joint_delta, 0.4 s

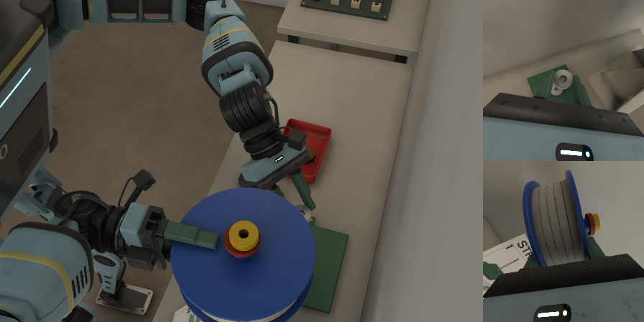R joints 123 31 -118 131 -4 -95 -157, 537 -104 346, 100 6 0, 0 -1 100, 62. L joints 96 35 -81 98 55 -54 36, 620 77 209, 58 -39 -71, -56 -83 0, 34. Torso joints 458. Base. Camera 717 -392 1020, -23 54 -81, 95 32 -5

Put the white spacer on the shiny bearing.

R500499498501488493501460 L444493482474440550511491 B500500500
